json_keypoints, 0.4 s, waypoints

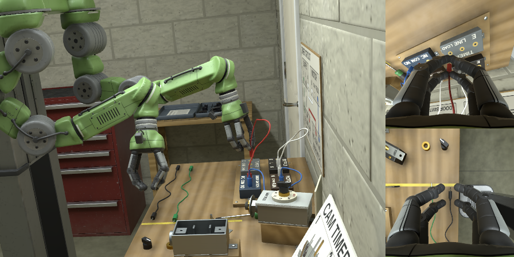R 343 -195 102, 1 -37 -93, -100 -2 0, 17, tips 18 -16 146, 18 16 147, -18 17 146, -18 -16 147. L 600 62 115, 24 -11 -97, 42 91 0, 0, tips 18 5 147, 18 -5 147, -18 -9 147, -18 7 146. Base. Camera 649 -1298 544, -15 96 -25, 99 12 -10
{"right": {"points": [342.3, -150.5, 213.3, 361.7, -194.6, 101.9, 325.0, -195.4, 101.8], "thumb": [18.4, -16.4, 146.4], "index": [18.4, 16.3, 146.6], "middle": [-18.4, 16.7, 146.3], "ring": [-18.4, -16.3, 146.6]}, "left": {"points": [571.7, 74.6, 231.2, 604.4, 70.9, 115.4, 595.9, 52.8, 115.3], "thumb": [18.4, 4.8, 146.6], "index": [18.4, -5.4, 146.9], "middle": [-18.4, -8.9, 146.5], "ring": [-18.4, 7.4, 146.3]}, "base": [0.0, 0.0, 0.000]}

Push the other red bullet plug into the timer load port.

{"right": {"points": [342.5, -150.3, 213.2, 362.0, -194.4, 101.8, 325.1, -195.2, 101.8], "thumb": [18.4, -16.5, 146.4], "index": [18.4, 16.4, 146.6], "middle": [-18.4, 16.8, 146.7], "ring": [-18.4, -16.7, 146.5]}, "left": {"points": [565.7, 80.6, 207.8, 596.8, 77.0, 91.5, 588.4, 58.8, 91.6], "thumb": [18.4, -10.0, 138.5], "index": [18.4, 17.1, 134.9], "middle": [-18.4, 12.1, 135.7], "ring": [-18.4, -12.8, 135.6]}}
